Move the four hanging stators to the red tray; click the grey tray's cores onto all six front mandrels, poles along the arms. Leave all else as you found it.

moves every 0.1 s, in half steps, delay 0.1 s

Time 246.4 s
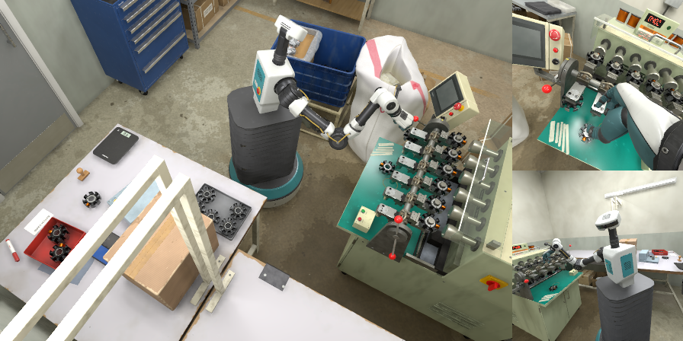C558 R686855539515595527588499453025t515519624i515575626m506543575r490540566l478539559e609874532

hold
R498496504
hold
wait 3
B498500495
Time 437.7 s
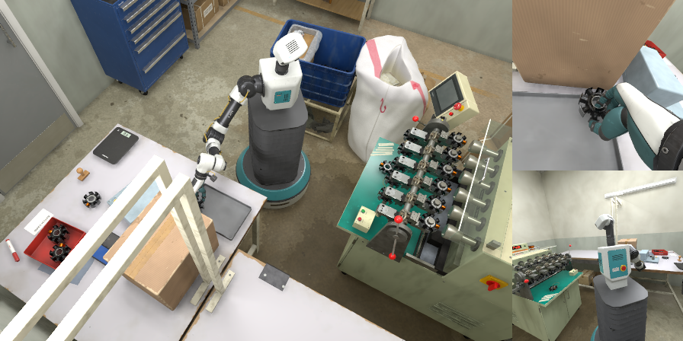C558 R432895452518595475418500442011t514529623i518567625m507545564r490541557l478541551e444892546

R544414520498466500500t505527490i502471488m500500499r500502499l500501500
R550420524498460500500
R552422526500458500500
R554426524500458500500
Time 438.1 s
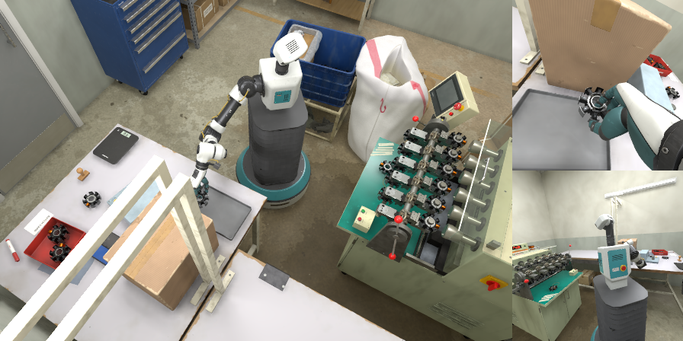C558 R440879456523595480434500425011t514529624i519567625m507545563r490543556l478542551e438885545

R556426523500458500500
R556426523500458500500t506527490
R554424524500458500500
R554426524500460500500
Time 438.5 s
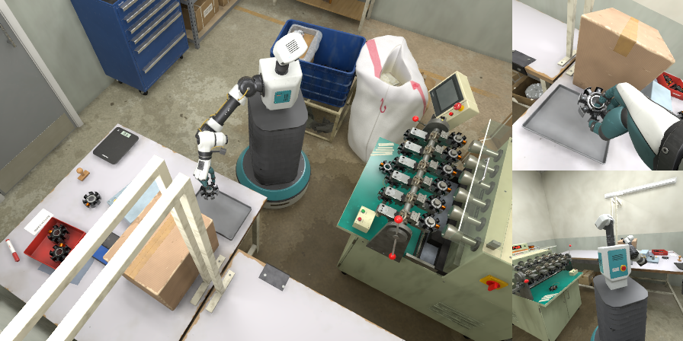C558 R451865461527595488458500409012t515529624i519567625m507545563r490543556l478542551e437879541

R550434522498464498500
R542446517498470498500
R525464512500480500500
Rt506527490
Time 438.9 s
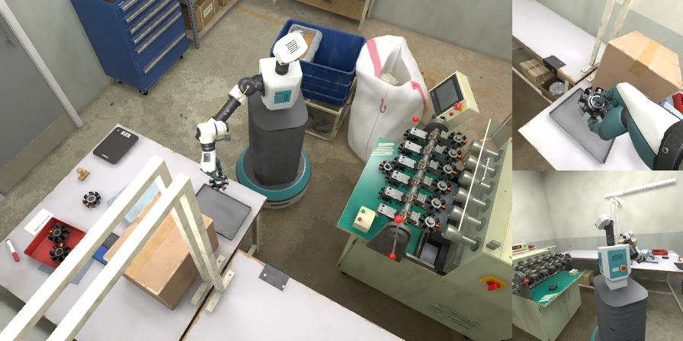C558 R460854465530595494480500402012t516529624i519567625m507545563r490543556l478542551e439874536

R504492502
hold
hold
R502494504
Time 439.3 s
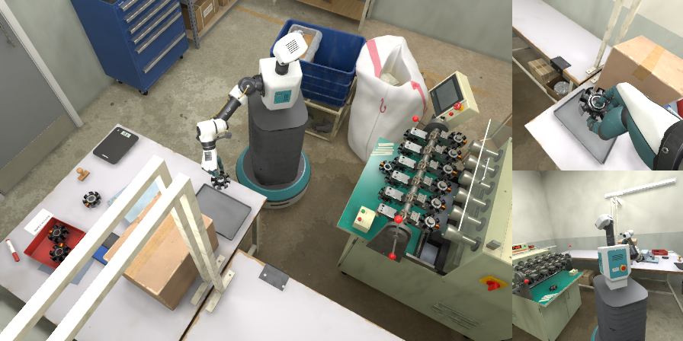C558 R461853465530595495483501402012t518529624i519567625m507545563r490543556l478542551e439874535

B501500506
B502500515
B504500527
B506500538
